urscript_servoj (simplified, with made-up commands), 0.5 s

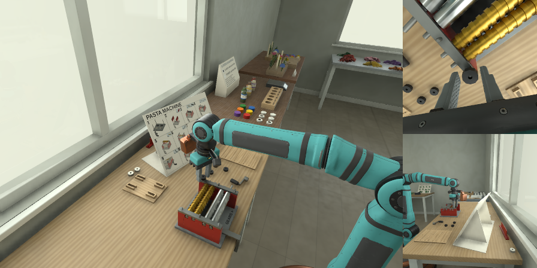R joints 7 -4 102 0 81 18, 615 -70 114, 1 0 -100, 42 91 0, 34. Base. Camera 358 576 740, 34 -78 -53, -90 -43 6
servoj([0.1252, -0.0660, 1.7850, -0.0019, 1.4146, 0.3072])
rq_move(177)
set_base([0.000, 0.000, 0.0000])

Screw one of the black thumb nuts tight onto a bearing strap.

servoj([0.1242, -0.0685, 1.7882, -0.0023, 1.4084, -0.8335])
